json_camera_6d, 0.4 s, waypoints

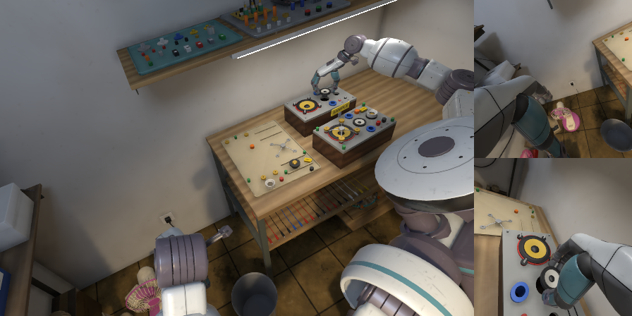R 456 -352 1388, 15 71 69, -96 -7 28, 51, tips 22 21 153, 34 93 154, 9 93 155. L -127 270 695, 16 71 69, 69 43 -59, 119, tips 21 14 152, 30 -130 154, 6 -130 154. Base. Camera 944, -16 -71 -69
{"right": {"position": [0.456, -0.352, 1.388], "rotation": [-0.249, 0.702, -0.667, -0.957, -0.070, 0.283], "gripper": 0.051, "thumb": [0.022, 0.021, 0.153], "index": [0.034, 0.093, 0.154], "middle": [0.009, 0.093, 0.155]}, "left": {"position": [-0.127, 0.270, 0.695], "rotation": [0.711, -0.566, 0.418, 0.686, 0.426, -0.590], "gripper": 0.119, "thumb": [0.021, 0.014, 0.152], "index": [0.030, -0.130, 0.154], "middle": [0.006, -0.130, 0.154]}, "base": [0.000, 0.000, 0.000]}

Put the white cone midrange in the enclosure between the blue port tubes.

{"right": {"position": [0.457, -0.346, 1.394], "rotation": [-0.249, 0.704, -0.665, -0.956, -0.068, 0.286], "gripper": 0.036, "thumb": [0.023, 0.033, 0.152], "index": [0.033, 0.087, 0.154], "middle": [0.009, 0.086, 0.153]}, "left": {"position": [-0.128, 0.271, 0.695], "rotation": [0.711, -0.566, 0.418, 0.686, 0.425, -0.591], "gripper": 0.119, "thumb": [0.021, 0.014, 0.152], "index": [0.030, -0.130, 0.154], "middle": [0.006, -0.130, 0.154]}, "base": [0.000, 0.000, 0.000]}
